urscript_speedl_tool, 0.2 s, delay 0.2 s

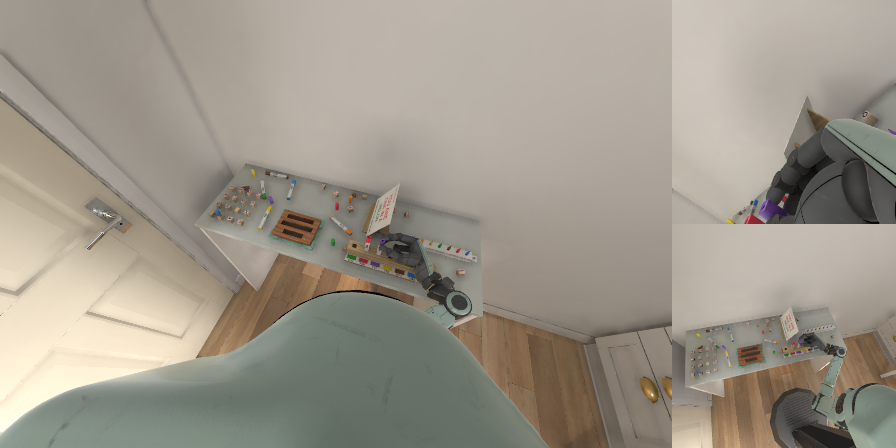R 162 641 364, -95 0 33, 33 2 94, 9, tips 19 40 149, 31 68 150, 8 68 150, -13 52 68. Base. Head 13 55. Camera 747, 0 82 57, 100 0 0

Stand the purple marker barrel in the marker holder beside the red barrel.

speedl(in_tool([0.000, 0.000, 0.000, 0.00, 0.00, 0.00]), a=5)
rq_move(233)
set_thumb([-0.005, -0.057, 0.015])
set_index([0.005, 0.030, 0.010])
set_middle([0.000, 0.030, 0.010])
set_ring([0.000, 0.000, 0.000])
set_base([0.000, 0.000, 0.00])
set_head([0.00, 0.00])
